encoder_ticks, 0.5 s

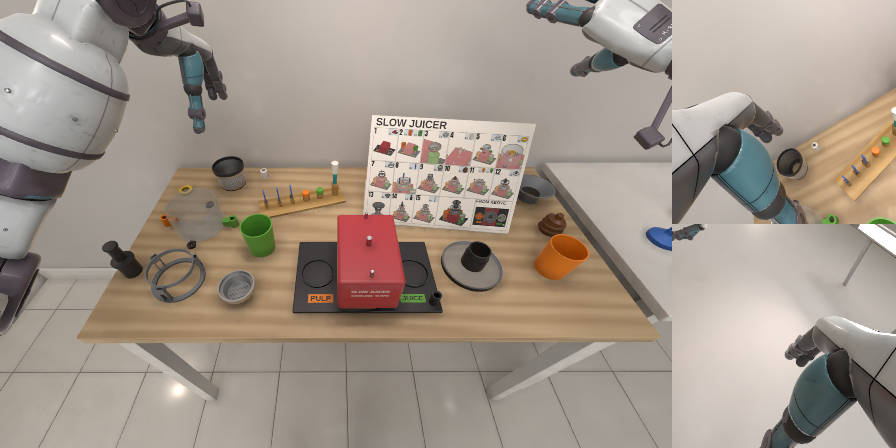R joints 72 82 -41 115 47 -2 -2, 769 -385 491, 94 4 -35, 21 73 65, 119, tips 21 -14 152, 30 130 154, 6 130 154. L joints 80 38 -28 105 43 -102 32, 788 265 359, 0 0 -100, -100 0 0, 119, tips 22 14 152, 30 -130 154, 6 -130 154. Torso joints 465. Base. Head 0 48. Camera 203 0 642, 67 0 -74, 0 -100 0
2865,2985,1581,3355,2584,2023,2022,119,21,-14,152,30,130,154,6,130,154,2963,2482,1733,3240,2539,892,2407,119,22,14,152,30,-130,154,6,-130,154,465,0,0,2048,2048,2594

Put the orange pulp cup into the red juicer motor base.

2816,3039,1612,3306,2869,1749,1968,119,21,-14,152,30,130,154,6,130,155,2964,2482,1733,3240,2539,892,2407,119,22,14,152,30,-130,154,6,-130,154,465,0,0,2048,2048,2593
